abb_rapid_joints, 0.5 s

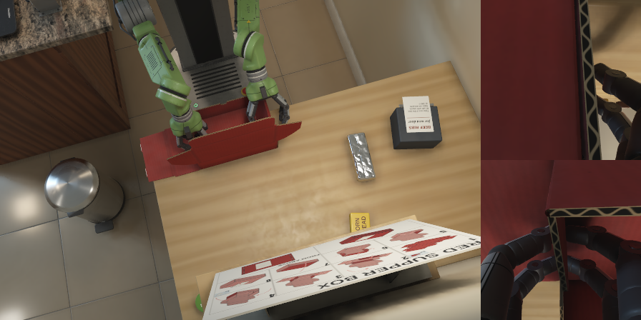R joints -10 -1 46 59 33 -110 -44, 575 -118 20, 23 -1 -97, 0 100 -1, 0, tips 19 -3 145, 18 10 138, -18 7 143, -18 -7 143. L joints -14 -20 43 80 5 -70 -53, 592 128 45, 71 4 -71, -4 100 3, 59, tips 18 37 147, 18 -38 147, -18 -37 147, -18 37 146. Torso joints 764. Base. Camera 1058 0 1253, -30 0 -95, 26 96 -8
T_ROB_R: MoveAbsJ [-10.5,-1.0,45.6,58.9,32.9,-110.2,-44.3], vmax, fine, tool0;
T_ROB_R: g_MoveTo 0.0;
T_ROB_R: Set_thumb [19.1,-3.0,145.2];
T_ROB_R: Set_index [18.4,9.8,138.4];
T_ROB_R: Set_middle [-18.4,7.2,142.6];
T_ROB_R: Set_ring [-18.4,-6.9,143.1];
T_ROB_L: MoveAbsJ [-13.6,-20.3,43.2,79.6,5.3,-70.0,-53.4], vmax, fine, tool0;
T_ROB_L: g_MoveTo 59.2;
T_ROB_L: Set_thumb [18.5,37.2,146.5];
T_ROB_L: Set_index [18.4,-38.0,146.9];
T_ROB_L: Set_middle [-18.4,-36.9,146.6];
T_ROB_L: Set_ring [-18.4,37.0,146.5];
Set_torso [763.9];
Set_base [0.0,0.0,0.0];

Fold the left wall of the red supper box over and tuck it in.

T_ROB_R: MoveAbsJ [-10.4,-1.4,43.8,59.3,31.3,-106.7,-46.1], vmax, fine, tool0;
T_ROB_R: Set_thumb [19.2,-4.5,145.0];
T_ROB_R: Set_index [18.4,11.3,138.8];
T_ROB_R: Set_middle [-18.4,8.3,142.7];
T_ROB_R: Set_ring [-18.4,-8.1,143.2];
T_ROB_L: MoveAbsJ [-13.5,-20.0,43.1,79.2,5.2,-70.0,-53.4], vmax, fine, tool0;
T_ROB_L: g_MoveTo 52.0;
T_ROB_L: Set_thumb [18.5,29.1,146.6];
T_ROB_L: Set_index [18.4,-38.2,146.2];
T_ROB_L: Set_middle [-18.4,-29.2,146.6];
T_ROB_L: Set_ring [-18.4,29.3,146.5];
Set_torso [763.0];
Set_base [0.0,0.1,0.0];
